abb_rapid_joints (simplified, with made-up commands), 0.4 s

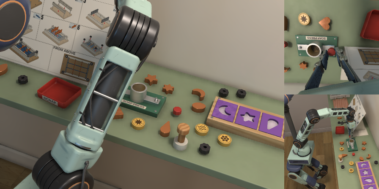R joints 20 28 52 92 -23 71 -172, 502 149 1009, 0 0 -100, -46 89 0, 27. Torso joints 292. Camera -412 -400 1794, 70 36 -62, 51 -85 9
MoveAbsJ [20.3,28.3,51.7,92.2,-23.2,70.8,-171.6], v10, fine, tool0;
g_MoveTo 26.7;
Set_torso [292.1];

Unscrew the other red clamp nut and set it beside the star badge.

MoveAbsJ [15.0,26.7,44.8,86.0,-19.2,75.0,-144.5], v100, fine, tool0;
g_MoveTo 0.0;
